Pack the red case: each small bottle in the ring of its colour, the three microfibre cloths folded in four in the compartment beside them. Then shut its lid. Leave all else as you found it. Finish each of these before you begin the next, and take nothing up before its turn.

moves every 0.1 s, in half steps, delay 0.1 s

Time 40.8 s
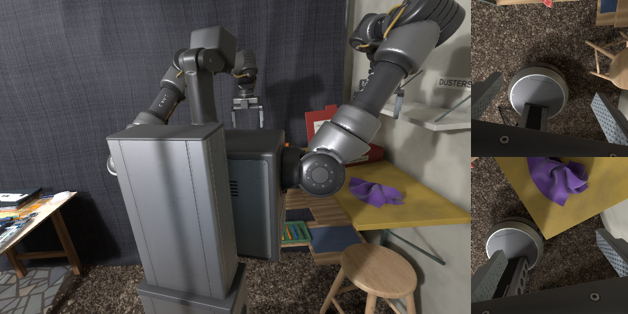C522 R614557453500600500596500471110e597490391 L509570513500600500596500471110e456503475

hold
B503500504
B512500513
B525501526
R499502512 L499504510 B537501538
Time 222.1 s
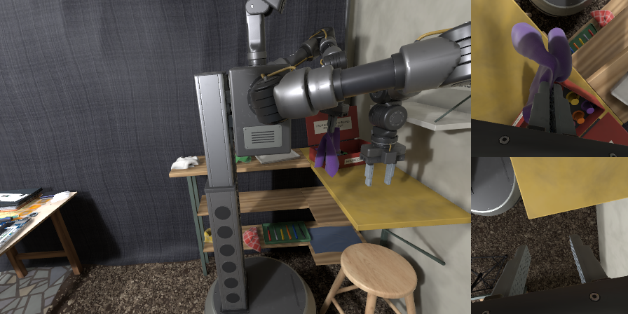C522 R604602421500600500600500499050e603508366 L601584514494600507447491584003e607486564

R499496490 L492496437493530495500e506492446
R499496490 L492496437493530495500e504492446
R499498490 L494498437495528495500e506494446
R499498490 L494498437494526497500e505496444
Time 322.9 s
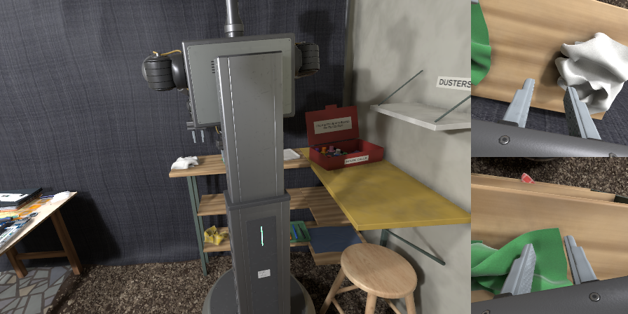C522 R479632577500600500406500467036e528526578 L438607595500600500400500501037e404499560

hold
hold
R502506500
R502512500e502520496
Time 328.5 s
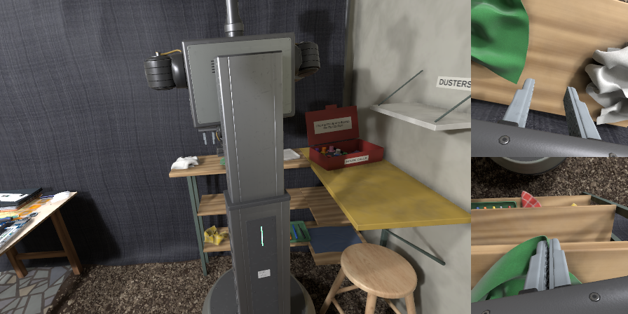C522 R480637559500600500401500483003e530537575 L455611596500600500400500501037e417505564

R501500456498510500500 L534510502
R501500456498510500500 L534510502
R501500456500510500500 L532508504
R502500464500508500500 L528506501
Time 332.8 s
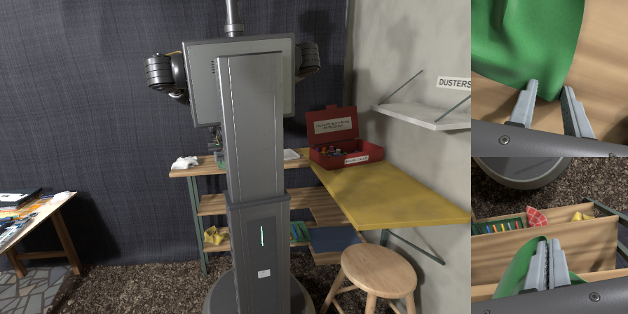C522 R481637544501600500400501494003e527542572 L465640593500600500400500492029e429530562

hold
hold
L500502500500500502494
hold
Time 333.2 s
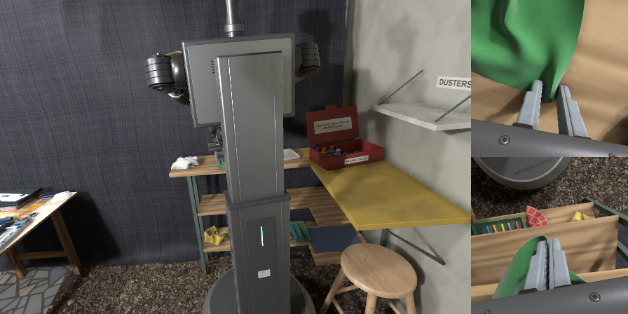C522 R481637544501600500400501494003e527541572 L465640593500600500400501492019e429530562

hold
hold
L500502500500500500495
hold
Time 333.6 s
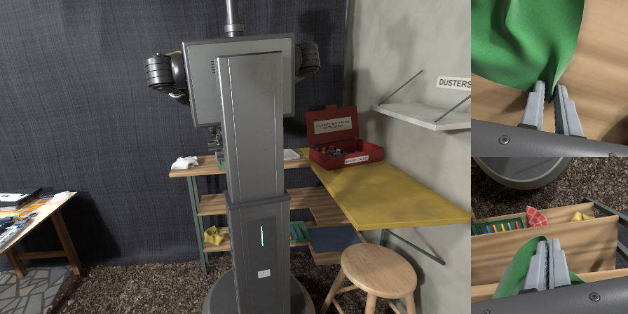C522 R481637544501600500400501494003e527541572 L465640593500600500400500492013e430530562

hold
hold
L498502500500500500495
hold
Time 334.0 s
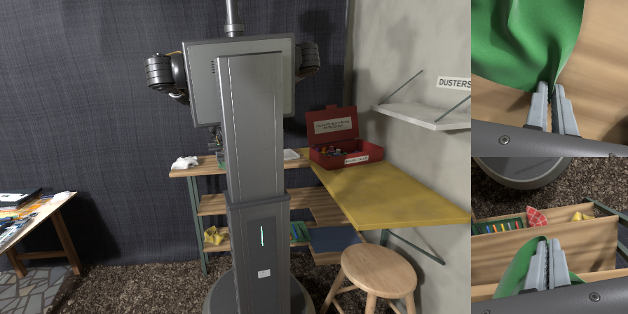C522 R481637544501600500400501494003e527541572 L465640593500600500400500492007e429530562

hold
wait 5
L500490500500498500500
R500494500500498502500 L500476500
R500480498e497480508 L500464500500498500500
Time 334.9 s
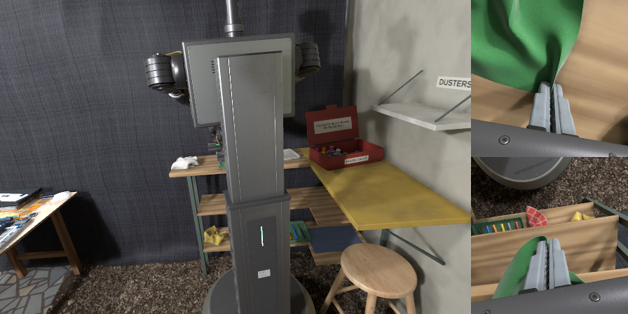C522 R481637544501600500400501494003e527542572 L465639593500600500400500492002e429530563

R500466498500496500500e495472509 L498460500498496500500
R502458500e495466511 L500456500
R504456500500494500500e501470512 L500456500500494500500
R508456503500492500500e501466512 L500456500500492500500
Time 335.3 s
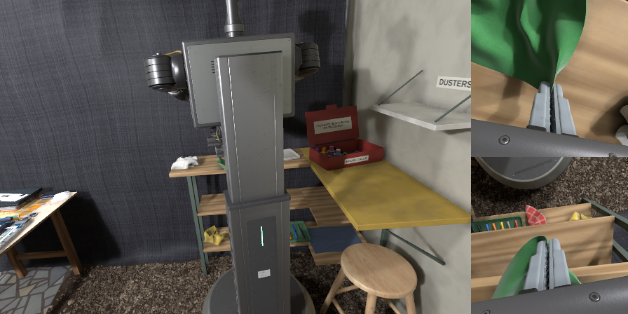C522 R481631544500600500400500492003e527537574 L465631593500600500401500490002e426524564

R512456503500490500500e500454514 L500456500500490500500
R516454504500488500500e500444516 L500454500500488502500
R520456504500486500500e506446517 L500456498500486500500
R525456507500482498500 L500454498500484500500
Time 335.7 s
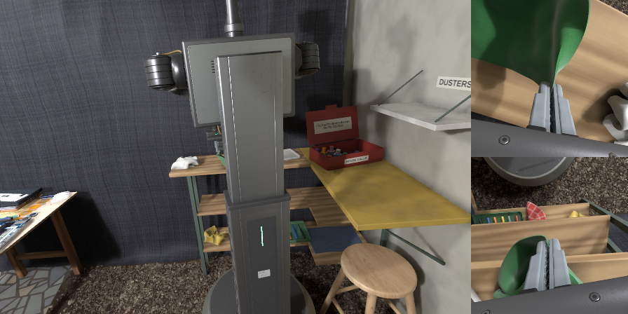C522 R483622545500600500401500485003e527528577 L465622593500600500401500483002e423518564

R529454510498480498500 L500454496498480500500
R531456510498478500500 L500456496498478500500
R533456512500478500500 L502456496500476500500
R537456512500476500500 L503456494500476500500
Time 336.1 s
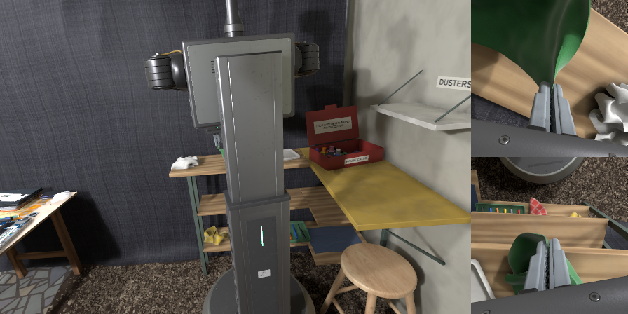C522 R489613546500600500404500472003e531519581 L465613592500600500405500470002e420512565

R539456515500474500500e532440516 L503454492500474500500
R542456517500470500500e531426514 L501456492500472500500
R542454519500470498500 L503456492500470500500
R542454521500470500500 L505456489498470500500
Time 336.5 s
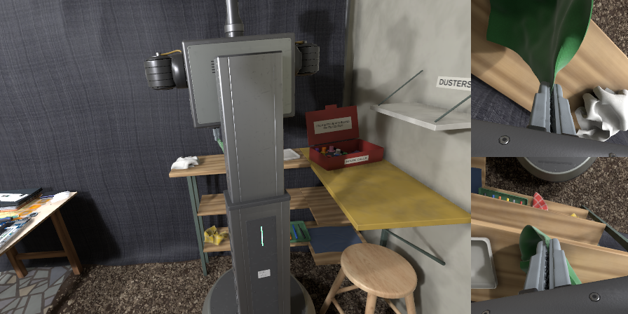C522 R497604549500600500411500454003e538507584 L465604591500600501412501453002e418507564

R544456521498468500500 L505456489498470500500e498460500
R545456524498468500500 L508454487500468502500e500452500
R545454526500468500500 L508454485500466502500e502456498
R543458525500468500500 L508458483500468500500e504460497
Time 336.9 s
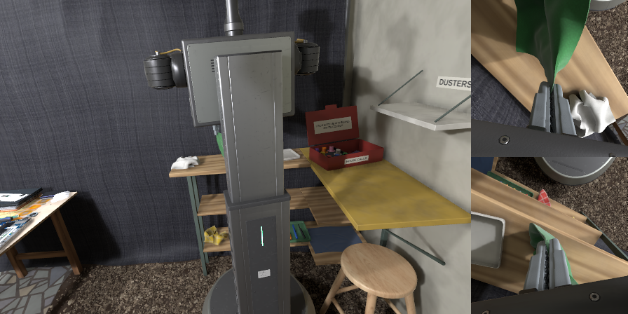C522 R505595554500600500423500436003e548497586 L466595589500600500424500435002e417500564

R541454527500466498500 L510454485500468500500e502456496
R539456527500466498500 L510454483498466500500e502460496
R539458529500466500500 L512456481498466500500e502468496
R539462529500466500500 L515462480500466500500e505466495
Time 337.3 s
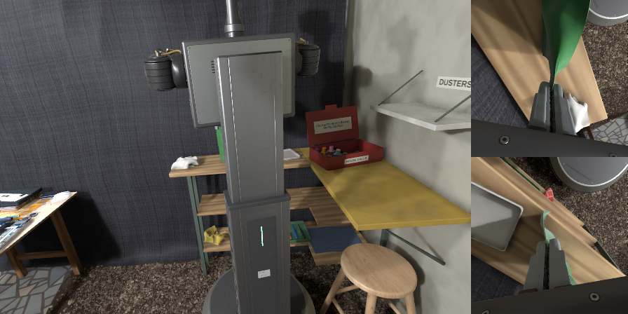C522 R514585559500600500441500420003e560488586 L468585586500600500442500419002e417492563

R539468531500468500500 L516468482500468500500e509464495
R537472531500468500500 L517474480500468500500e510474497
R534474532500468500500 L517474480500468500500e508478497
R531476530500468498500 L517476480500468500500e515474496
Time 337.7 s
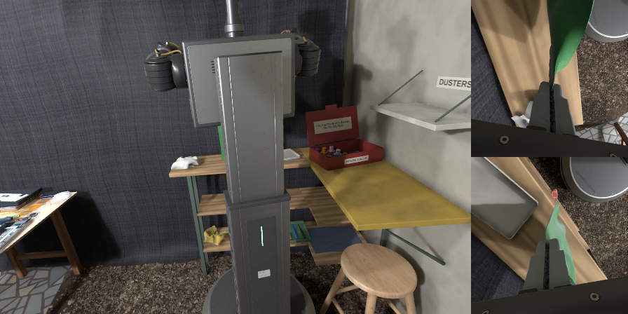C522 R522579566500600500461500408003e573482584 L472578582500600500462500408002e419485563

R529476530500470498500 L516474482498470500500e517466494
R527474529500470500500 L519474480498472500500e515472496
R525476527500472500500 L519476480500472500500e510482497
R523476525500472500500 L520476482500474500500
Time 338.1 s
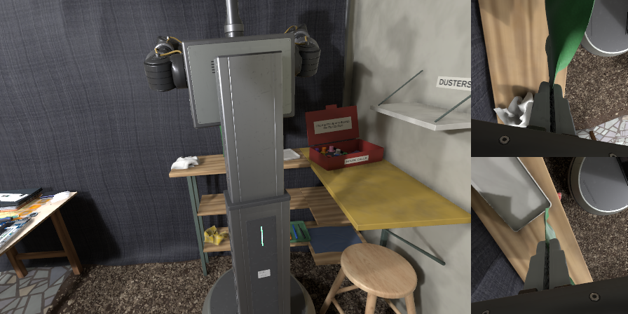C522 R528574572500600500482500402003e581478582 L475573578500600500483500402002e422480562

R519476524500474500500 L518476484500476500500
R515474522500476500500 L516476486500476500500
R514474520500478500500 L516476486500478500500
R514476518500482500500 L516474488500480500500e511478493
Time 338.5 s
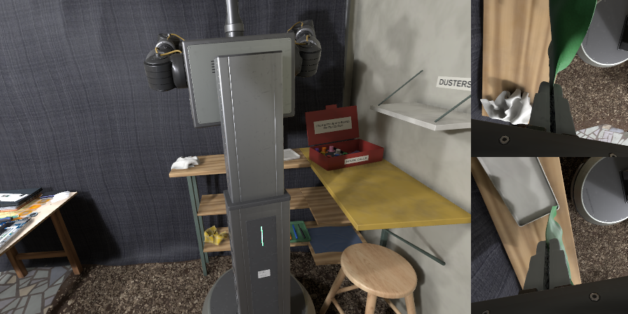C522 R532569577500600500500500400003e588475579 L479569574500600500501500400002e424477561

R512474516500484500500 L513474490500484500500e511472491
R509476511500486500500 L511474491500486500500e509468489
R507474511502486500500 L509476493500488500500e507470491
R505476507500490498500 L505476495498490500500e507474491
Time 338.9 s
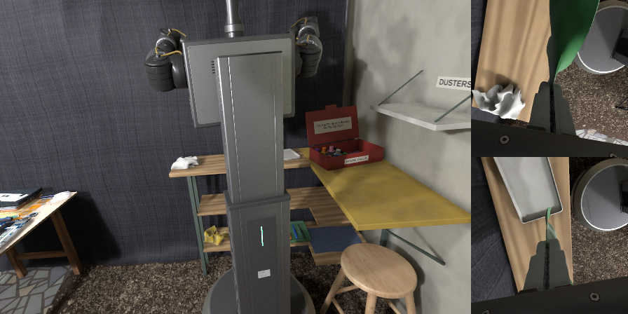C522 R534563580500600500512500401003e591472577 L482563572500600500513500401002e426472560

R502476504500494498500 L502478496498492500500e501482494
R500486502500496500500 L500484498
R500494500 L500494500
hold
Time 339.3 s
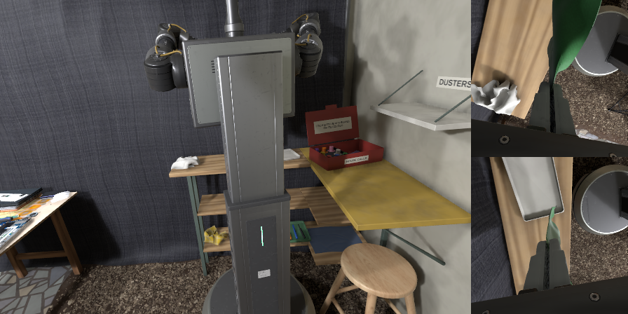C522 R535559581500600500518500402003e592468575 L483559571500600499518500402002e427468558

hold
hold
hold
hold
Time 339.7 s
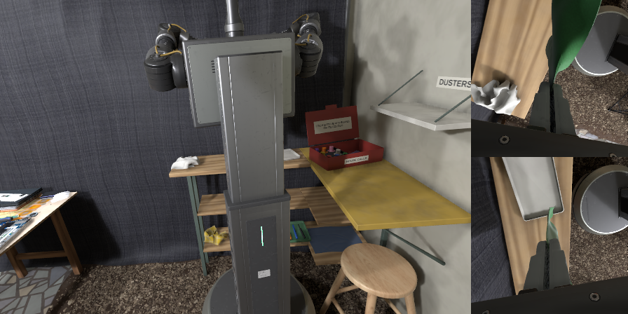C522 R535559581500600500518500402003e592468575 L483559572500600499518499402002e427468558

hold
hold
hold
hold
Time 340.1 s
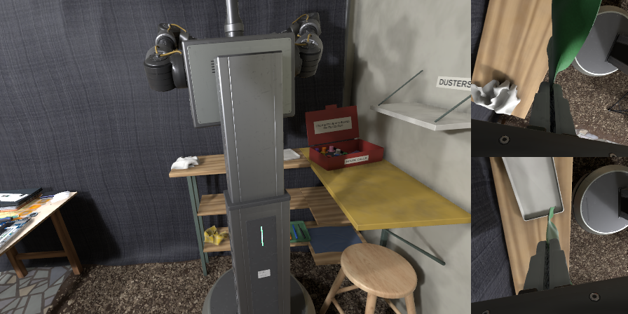C522 R535559581500600500518500402003e592468575 L483559572500600499518499402002e427468558

hold
hold
hold
L500500500502500500500
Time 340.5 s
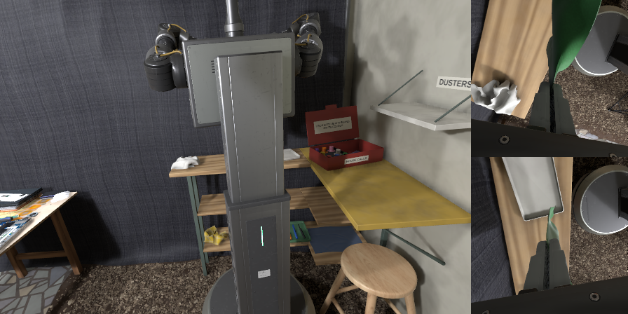C522 R535559581500600500518500402003e592468575 L483559572500600499518499402002e427468558

hold
hold
hold
hold
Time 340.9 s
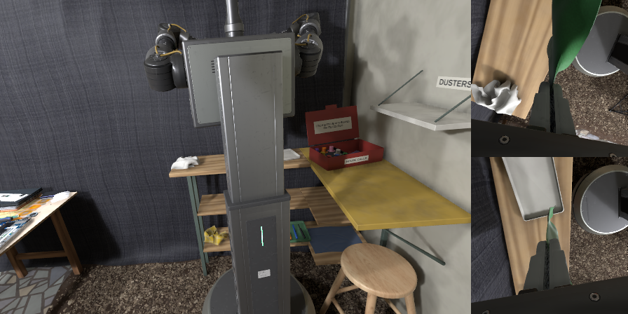C522 R535559581500600500518500402003e592468575 L483559572500600500518500402002e427468558

hold
hold
B500500498
B500500494
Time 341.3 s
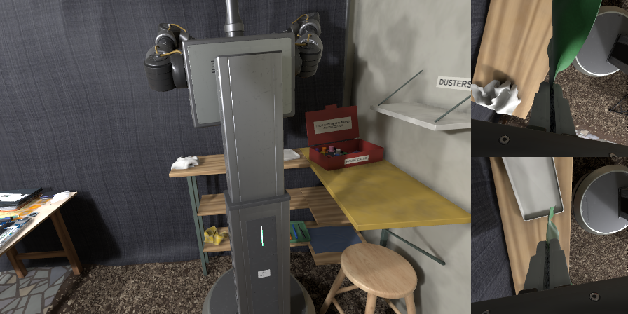C522 R535559581500600500518500402003e592468575 L483559572500600500518500402002e427468558

B501500487
B501500480
B501500473
R504500500 B501500467
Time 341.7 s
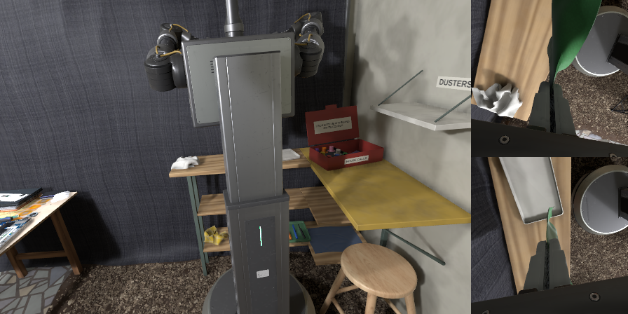C522 R539559580500600500515500401003e596468573 L486559572500600500515500401002e430468561

L502498498 B502500462
B502500455
B502500450
L502500500 B503500444
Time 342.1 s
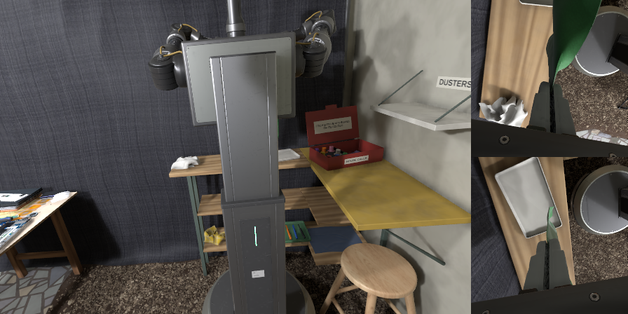C522 R551559576500600500504500400003e607469562 L498559574500600500504500400002e441468569

R502500498 B503500439
B504500433
B504499430
R502500498500502500500 B503499427
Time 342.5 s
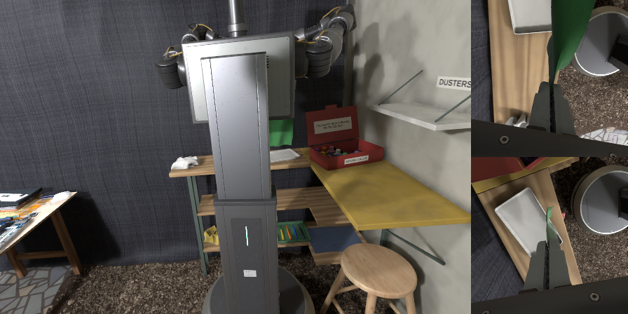C522 R570559567500600500487500401003e622469544 L517559575500600500487500401002e460468579

B502499425
B503499421
L498498496 B504499417
L500500498500502500500 B504499415
